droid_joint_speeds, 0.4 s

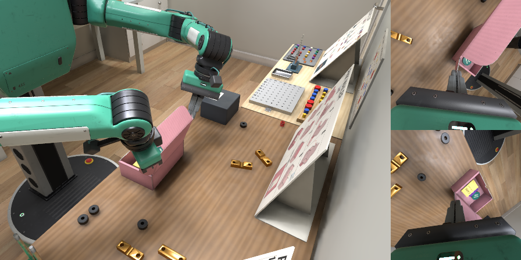R joints 97 30 -102 78 -62 78 -18, 659 -117 144, -18 30 -94, -85 43 30, 1. L joints 78 29 -70 80 96 -95 -8, 652 110 147, -16 -31 -94, -83 -47 29, 1. Torso joints 578. Base. Camera 992 -473 632, -38 68 -63, 86 50 2

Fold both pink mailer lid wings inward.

[0.24, 0.05, -0.23, 0.46, -0.34, -0.35, 1.45, 1.00, 0.04, 0.07, -0.09, 0.45, -0.38, 0.13, 1.38, 1.00, 0.000, 0.000, 0.000, 0.000]
